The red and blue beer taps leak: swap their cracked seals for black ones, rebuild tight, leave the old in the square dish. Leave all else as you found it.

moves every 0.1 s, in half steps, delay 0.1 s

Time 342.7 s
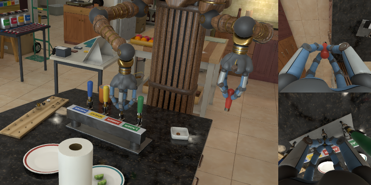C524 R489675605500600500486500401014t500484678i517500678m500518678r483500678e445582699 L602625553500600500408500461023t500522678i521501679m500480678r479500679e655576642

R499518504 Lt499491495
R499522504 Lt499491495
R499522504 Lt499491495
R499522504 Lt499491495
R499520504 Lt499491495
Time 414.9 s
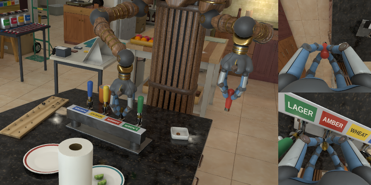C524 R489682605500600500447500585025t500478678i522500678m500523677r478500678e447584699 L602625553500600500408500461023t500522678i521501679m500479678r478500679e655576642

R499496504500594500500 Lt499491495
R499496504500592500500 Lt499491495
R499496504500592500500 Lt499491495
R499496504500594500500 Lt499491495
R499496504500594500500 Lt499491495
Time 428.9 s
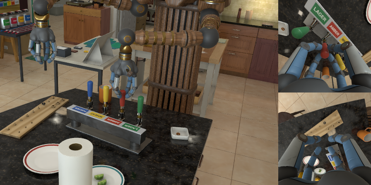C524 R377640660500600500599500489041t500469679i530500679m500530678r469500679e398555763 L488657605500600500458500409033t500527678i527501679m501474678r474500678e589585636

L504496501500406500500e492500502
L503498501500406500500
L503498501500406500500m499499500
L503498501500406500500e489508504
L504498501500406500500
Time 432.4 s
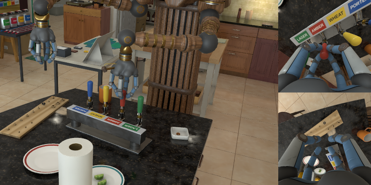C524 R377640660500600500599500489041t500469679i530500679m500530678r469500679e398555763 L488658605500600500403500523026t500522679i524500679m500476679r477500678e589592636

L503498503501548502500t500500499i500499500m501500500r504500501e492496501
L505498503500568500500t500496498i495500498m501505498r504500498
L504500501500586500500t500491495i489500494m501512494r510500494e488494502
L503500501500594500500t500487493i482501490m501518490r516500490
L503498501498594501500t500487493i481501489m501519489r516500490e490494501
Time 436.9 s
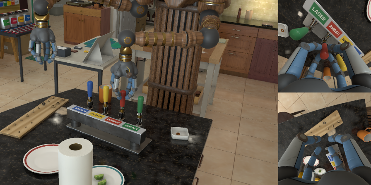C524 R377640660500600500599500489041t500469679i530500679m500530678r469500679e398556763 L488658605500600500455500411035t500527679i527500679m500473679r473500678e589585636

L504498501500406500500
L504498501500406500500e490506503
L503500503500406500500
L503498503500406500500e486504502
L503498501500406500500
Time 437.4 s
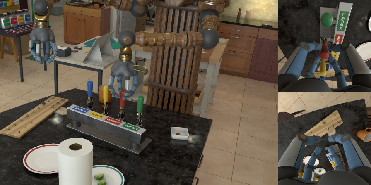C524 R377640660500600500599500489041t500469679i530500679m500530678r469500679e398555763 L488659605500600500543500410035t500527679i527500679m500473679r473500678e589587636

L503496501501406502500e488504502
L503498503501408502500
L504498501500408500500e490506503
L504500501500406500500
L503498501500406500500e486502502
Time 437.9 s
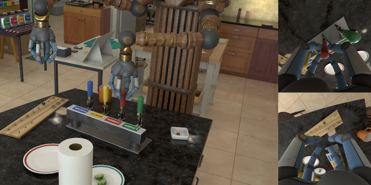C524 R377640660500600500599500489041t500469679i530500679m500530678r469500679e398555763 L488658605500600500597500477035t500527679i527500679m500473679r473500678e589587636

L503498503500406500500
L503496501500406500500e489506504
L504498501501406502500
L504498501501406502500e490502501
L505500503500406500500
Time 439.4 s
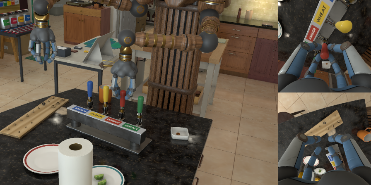C524 R377640660500600500599500489041t500469679i530500679m500530678r469500679e398555763 L488658605499600500421500561035t500527679i527500679m500473679r473500678e589591636

L504498501500416500500
L503500503500452500500e490504503
hold
L503496501498498501500
hold
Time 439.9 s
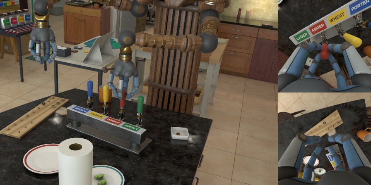C524 R377640660500600500599500489041t500469679i530500679m500530678r469500679e398555763 L488658605500600500401500517035t500527679i527500679m500473679r473500678e589592636

hold
L504498501500504500500t500496500i497500500m500504500r502500501
L504498501502508499500t500494500i495500500m500505500r504500501
L503498503502510499500m500505500
L503500503500514500500t500494500i495500500m500506500r506500500
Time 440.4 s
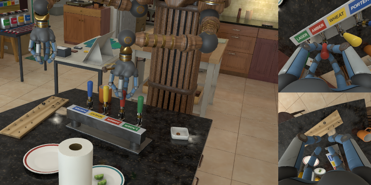C524 R377640660500600500599500489041t500469679i530500679m500530678r469500679e398555763 L488658605500600500402500520028t500523679i524500679m500476679r475500679e589592636

L503498503498530501500t500499500i495500500m500503500r506500500
L503498501500548500500i494500500m500501499r502500499
L503500501500570500500t500496498i496500498m501506497r505500497e488492502
L503500501500586500500t500490495i490500494m501513494r512500493
L504500501500592500500t500486493i485500490m501519490r519500490
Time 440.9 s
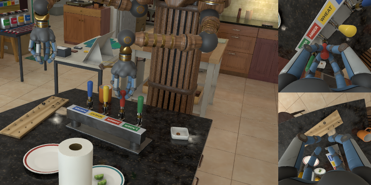C524 R377640660500600500599500489041t500469679i530500679m500530678r469500679e398555763 L488658605500600500421500562024t500521679i521500680m499477679r477500680e589591636

L504498501501594502500t500486493i483500490m501520490r520500490e492496501
L505498503501594502500r520500490
L503498501500594500500
L503498501500594500500m500519490e486496502
L503498501500594500500
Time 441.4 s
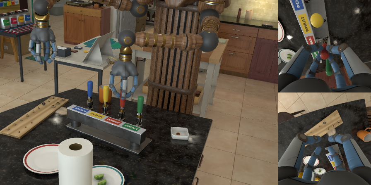C524 R377640660500600500599500489041t500469679i530500679m500530678r469500679e398555763 L488658605500600500499500600022t500520679i520500678m500479679r478500679e589590636

L503498501500594500500e490496503
L503498501500594500500
L504498501500594500500e492494502
L504498501500594500500
L503498501500594500500
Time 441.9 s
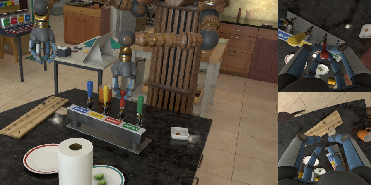C524 R377640660500600500599500489041t500469679i530500679m500530678r469500679e398555763 L488658605500600500578500562022t500520679i520500678m499479679r478500679e589588636

L503498503501594502500e490498501
L503498503501594502500
L504498501498592501500
L503498501498592501500e488496502
L503498501500594500500
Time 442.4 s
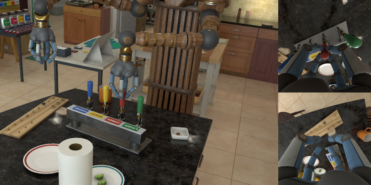C524 R377640660500600500599500489041t500469679i530500679m500530678r469500679e398555763 L488658605500600500598500478022t500520679i520500678m499479679r478500679e589587636

L503498501500594500500
L503498501500594500500e490498503
L503498503500594500500
L503498503498594501500i483501491r519499489
L503498501498594501500e492498502
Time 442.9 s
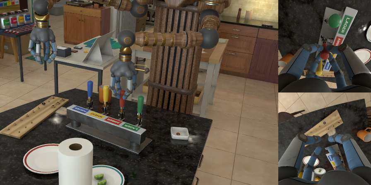C524 R377640660500600500599500489041t500469679i530500679m500530678r469500679e398556763 L488658605500600500543500410022t500520679i520500678m499479679r478500679e589586636

L504498501500594500500
L504498501500594500500
L503498501500594500500e490498503
L503498501500594500500
L503498501498594501500
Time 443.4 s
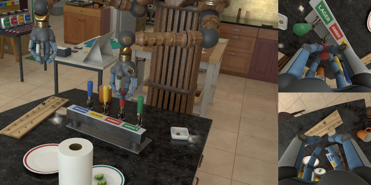C524 R377640660500600500599500489041t500469679i530500679m500530678r469500679e398556763 L488659605500600500455500411022t500520679i520500679m500478679r478500679e589585636

L505498503499594503500e494500500
L505498503501584502500
L504498501500550500500
hold
hold
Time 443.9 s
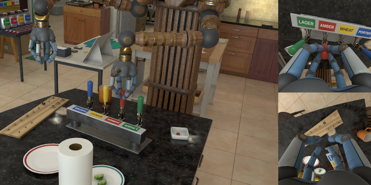C524 R377640660500600500599500489041t500469679i530500679m500530678r469500679e398556763 L488659605500600500409500458022t500520679i520500679m500479679r478500679e589585636

Lt500488493i484501491m499518490r518499490
L503498503501496502500t500494497i492500496m500509496r509500496
L503498503501494502500t500501500i500499500m500500501r500501500
L503498501500490500500i501500500m500499500r499500500
L503498501500484500500t500501500i502500500m500498500r499500500
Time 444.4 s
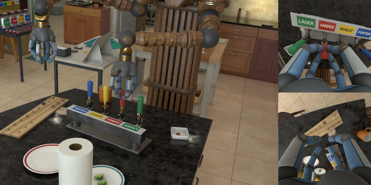C524 R377640660500600500599500489041t500469679i530500679m500530678r469500679e398556763 L488658605500600500411500455025t500522679i521500679m500477680r477500680e589585636

L503500501500470500500t500502499i502500499m500498499r498500499
L504500501500454500500t500503499i503500499m500497499r497500499e492498502
L504498501498432501500t500505500i505500500m500495499r495500499
L505496503498414501500t500504500m500497500r497500500
L503498503500408500500r499500500e489508504
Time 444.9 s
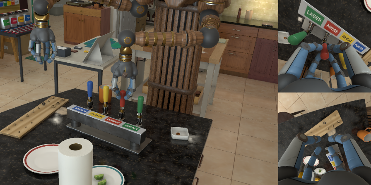C524 R377640660500600500599500489041t500469679i530500679m500530678r469500679e398556763 L488658605500600500440500420033t500526679i525501678m500473679r473500679e589585636

L503498501500406500500i501499500
L503498501500406500500e486500502
L503500503500406500500
L503496501500406500500
L504496501501406502500e492508502
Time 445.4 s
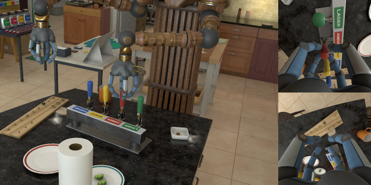C524 R377640660500600500599500489041t500469679i530500679m500530678r469500679e398556763 L488658605500600500525500403036t500528679i527500679m500472679r473500679e589586636

L504498501501406502500
L503498501500406500500e484502503
L503500503502406499500
L503498501500406500500e486502502
L503498501500406500500
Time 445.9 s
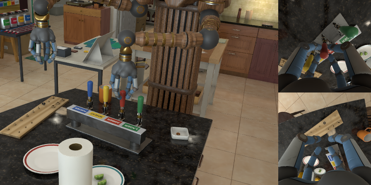C524 R377640660500600500599500489041t500469679i530500679m500530678r469500679e398555763 L488658605500600500592500460036t500528679i527500679m500472679r473500679e589587636

L503498503500408500500
L505498503501408502500e490508501
L504498501500406500500
L504498501500406500500e486506502
L503500503500406500500
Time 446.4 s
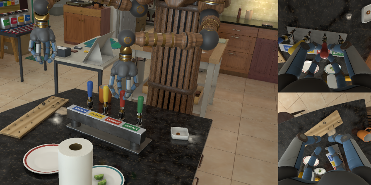C524 R377640660500600500599500489041t500469679i530500679m500530678r469500679e398555763 L488658605500600500588500547036t500528679i527500679m500472679r473500679e589588636

L503498501500406500500e490502503
L503498501501406502500
L504496501501406502500
L505498503500406500500e490506503
L503498501500408500500
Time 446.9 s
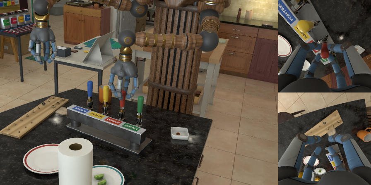C524 R377640660500600500599500489041t500469679i530500679m500530678r469500679e398555763 L488658605500600500517500599036t500528679i527500679m500472679r473500679e589589636

L503498501500408500500e490502503
L503498503500406500500
L503496501500406500500
L504498501500406500500e489510504
L505500503500406500500
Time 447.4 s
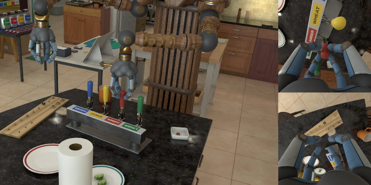C524 R377640660500600500599500489041t500469679i530500679m500530678r469500679e398555763 L488658605500600500433500575036t500528679i527500679m500472679r473500679e589590636

L503498503500406500500e490504503
L503498503500416500500
L504496501498450501500
hold
hold
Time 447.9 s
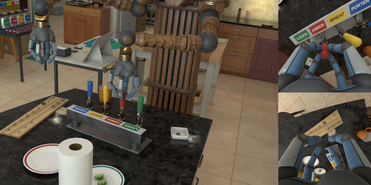C524 R377640660500600500599500489041t500469679i530500679m500530678r469500679e398555763 L488658605500600500401500516036t500528679i527500679m500472679r473500679e589592636

L503498501m500501500
L503498501500504500500t500495500i495500500m500506500r505500500
L503498501500508500500
L503498501500510500500t500495500m500506500r505500500
L503498501500514500500t500495500i495500500m500506499r505500500
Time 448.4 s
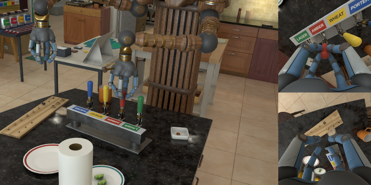C524 R377640660500600500599500489041t500469679i530500679m500530678r469500679e398555763 L488658605500600500402500520027t500523679i523500679m500477679r476500679e589592636

L505498503500530500500t500499500i495500500m500501499r501500500
L505500503500548500500t500499499i499500499m500503498r502500499e490494501
L503500501501568502500t500495497i493500496m500510495r509500495
L503500501501586502500t500490495i487501493m501516492r515500492
L504498501500592500500t500487494i483501491m501520490r519500490e488496502
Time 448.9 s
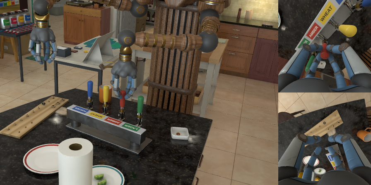C524 R377640660500600500599500489041t500469679i530500679m500530678r469500679e398555763 L488658605500600500421500561024t500522679i521500679m499479679r478500679e589591636

L504498501500594500500
L503498501500594500500t500488494i484500491e490496503
L503498503500594500500m500518490
L503498501500594500500r517499491e486496502
L503498501500594500500
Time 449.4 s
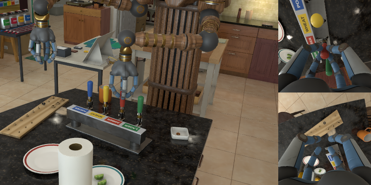C524 R377640660500600500599500489041t500469679i530500679m500530678r469500679e398555763 L488658605500600500499500600022t500521679i520500678m500479679r479500678e589590636

L503498501498594501500e490492501
L503498501500594500500
L504498501500594500500
L504498501500594500500e492498502
L504498501500594500500
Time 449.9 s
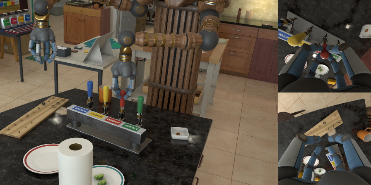C524 R377640660500600500599500489041t500469679i530500679m500530678r469500679e398555763 L488659605500600500578500562022t500521679i520500678m500479679r479500678e589588636

L503498501500594500500e490496503
L503500503500594500500
L503500503498594501500
L503498501499594503500e494502502
L503500501500594500500
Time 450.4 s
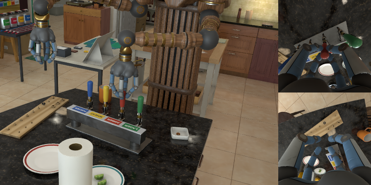C524 R377640660500600500599500489041t500469679i530500679m500530678r469500679e398556763 L488659605500600500597500477022t500521679i520500678m500479679r479500679e589587636

L503500501500594500500e486496502
L503500501500594500500
L504500501500592500500
L503500501501594502500e492502502
L503500501499594503500
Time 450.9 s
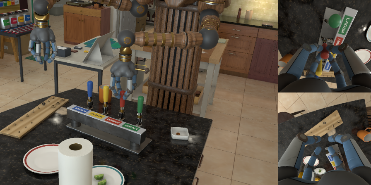C524 R377640660500600500599500489041t500469679i530500679m500530678r469500679e398555763 L488659605500600500543500410022t500521679i520500678m500479679r479500679e589587636

L504500501498594501500e490496501
L505500503500594500500
L503500501500594500500
L503500501500594500500e490498503
L503500501500594500500
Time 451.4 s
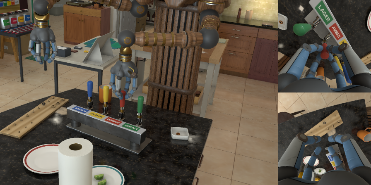C524 R377640660500600500599500489041t500469679i530500679m500530678r469500679e398556763 L488659605500600500455500411022t500521679i520500678m500479679r479500679e589586636

L504500501498594501500
L505500503501584502500e494504502
L505500503501550502500
L503500501
hold
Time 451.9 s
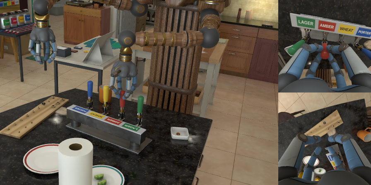C524 R377640660500600500599500489041t500469679i530500679m500530678r469500679e398555763 L488659605500600500409500458022t500521679i520500678m500479679r479500679e589585636

hold
L503500501500496500500t500491496i489501495m500512494r513499494
L504500501500492500500t500497499i497500499m500504499r504500499
L504500501500488500500t500501500i501500500m500499500r499500500
L503500501500484500500t500501500i501500500m500499500r499500500
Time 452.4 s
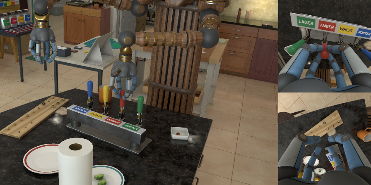C524 R377640660500600500599500489041t500469679i530500679m500530678r469500679e398555763 L488659605500600500411500455023t500522679i521500679m500479679r478500679e589585636

L503500501500470500500t500502499i501500499m500498499r498500499
L503500501500452500500t500502499i502500499m499498499r498500499e490504503
L504500501500430500500t500504500i504500500m499496500r496501500
L505498503500414500500e490500501
L503498503500408500500m500497500r498500500
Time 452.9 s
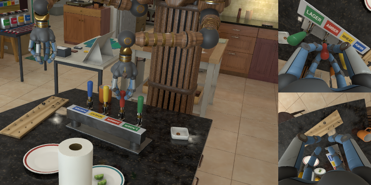C524 R377640660500600500599500489041t500469679i530500679m500530678r469500679e398555763 L488659605500600500439500420031t500526679i525500678m499475679r474500679e589586636

L503496501500408500500
L503496501500408500500i501500500e489506504
L504498501500406500500
L503498501500406500500e486502502
L503500503500408500500
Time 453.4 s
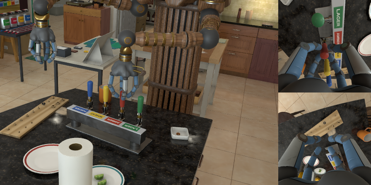C524 R377640660500600500599500489041t500469679i530500679m500530678r469500679e398555763 L488659605500600500524500403035t500527679i527500678m500473679r473500678e589586636

L503496503500408500500e488500502
L505498503500408500500
L504498501500408500500
L503498501500408500500e489506504
L503498501500408500500
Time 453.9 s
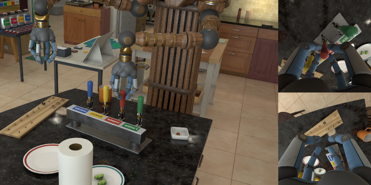C524 R377640660500600500599500489041t500469679i530500679m500530678r469500679e398555763 L488659605500600500591500458035t500527679i527500679m500473679r473500678e589587636

L503498501500408500500e489508504
L503500501501408502500e492508502
L504498501500408500500
L505498503500408500500e486506502
L503498503500408500500
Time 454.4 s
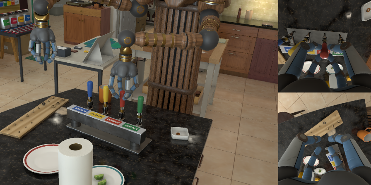C524 R377640660500600500599500489041t500469679i530500679m500530678r469500679e398555763 L488659605500600500590500543035t500527679i527500679m500473679r473500678e589588636

L503498501501408502500e492506502
L503498501501408502500
L504496501500408500500e486506502
L505498503500408500500
L503498503500408500500e490504503
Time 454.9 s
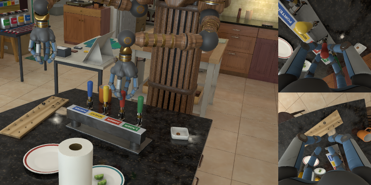C524 R377640660500600500599500489041t500469679i530500679m500530678r469500679e398555763 L488659605500600500523500597035t500527679i527500679m500473679r473500678e589589636

L503500501500408500500
L503498501500408500500e489506504
L504498501501436502500
L504498501501474502500
hold
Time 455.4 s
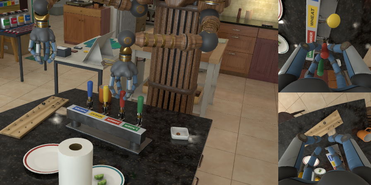C524 R377640660500600500599500489041t500469679i530500679m500530678r469500679e398555763 L488659605500600500452500588035t500527679i527500679m500473679r473500678e589590636

hold
L503498503498504501500t500499500m500501500
L503498503498508501500t500495500i496500500m500505500r504500500
L503498501500510500500
L503498501500514500500t500495500i496500500m500505500
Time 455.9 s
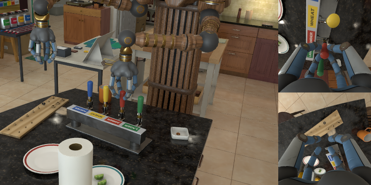C524 R377640660500600500599500489041t500469679i530500679m500530678r469500679e398555763 L488659605500600500455500589030t500524679i525500679m500475679r475500679e589590636

L503498501500530500500t500495500i495500500m500505500r504500500
L504498501500548500500t500499500m501500500r504500500e490492501
L504500501500568500500t500500499i498500500r499500500
L504500501500584500500t500492496i491500495m501512494r509500495
L503500503500590500500t500485492i482500489m500522488r519500489e488496502
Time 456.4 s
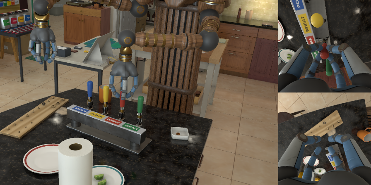C524 R377640660500600500599500489041t500469679i530500679m500530678r469500679e398555763 L488659605500600500499500600026t500522679i522500679m500476679r477500679e589589636

L503500501500592500500t500480489i475500484m500528483r526500484
L504498501500592500500m500527484
L503498501500590500500i477500486r525499485e490496503
L503498501498590501500
L503498501498592501500
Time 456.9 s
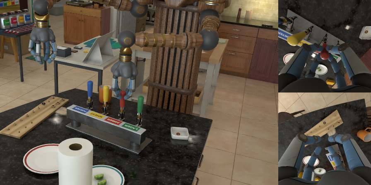C524 R377640660500600500599500489041t500469679i530500679m500530678r469500679e398555763 L488659605500600500576500565022t500520678i520500678m499479678r478500678e589588636

L504498501500592500500e486502502
L503498501500592500500
L503498501500592500500e486498502
L503498503500592500500
L503498501498592501500e490494501
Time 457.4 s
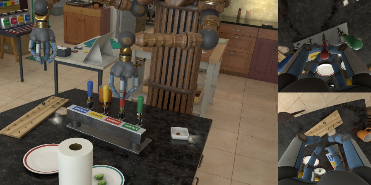C524 R377640660500600500599500489041t500469679i530500679m500530678r469500679e398555763 L488659605500600500598500483021t500520678i520500678m499479678r478500678e589588636

L503500501498592501500i478501487
L505500503500592500500
L505500503500590500500e492500502
L503500501500590500500
L503500501500586500500
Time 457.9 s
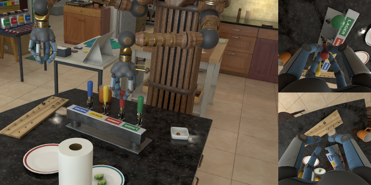C524 R377639660500600500599500489041t500469679i530500679m500530678r469500679e398555763 L488659605500600500550500413021t500520678i520500678m499479678r478500678e589586636

L503500501500576500500e490500503
L503500501498564501500i478502487r525497486
L503500501498550501500
L503500501500534500500
L503500501500516500500
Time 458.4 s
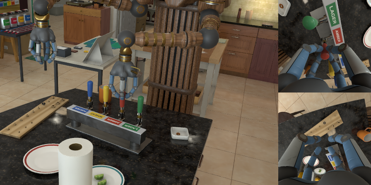C524 R377640660500600500599500489041t500469679i530500679m500530678r469500679e398555763 L488659605500600500490500400021t500520678i519498677m497479678r478501678e589586636

Li479505487m503526485r526496485
hold
hold
L505500503500532500500r526495484e492500502
L505500503500562500500
